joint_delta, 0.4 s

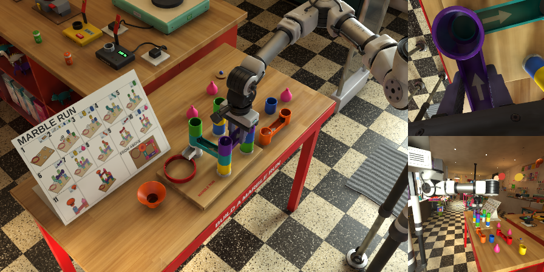R joints 41 94 -100 119 -92 79 1, 644 125 140, 0 0 -100, 97 -23 0, 30. Torso joints 674. Base. Camera 317 968 1145, 31 -59 -74, -89 -46 0

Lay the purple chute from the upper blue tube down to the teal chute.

R500500500500500500500538
